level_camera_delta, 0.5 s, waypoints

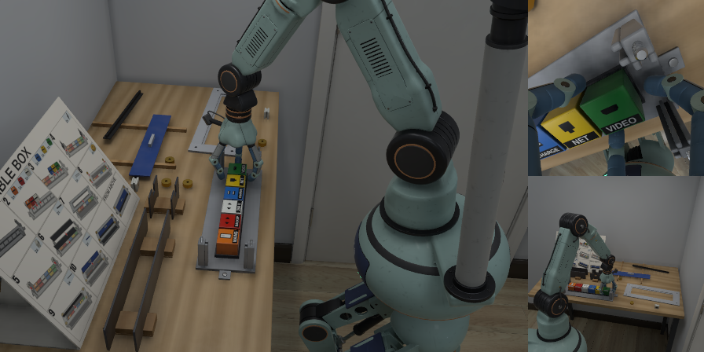R -24 781 1073, 0 100 -4, 88 2 47, 64, tips 0 -41 146, 33 20 146, -35 21 146. Base. Camera 1620, 3 59 80, 100 -6 0

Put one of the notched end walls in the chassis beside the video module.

R500488500500500500499t500501500i501500501m501499500 B500500500
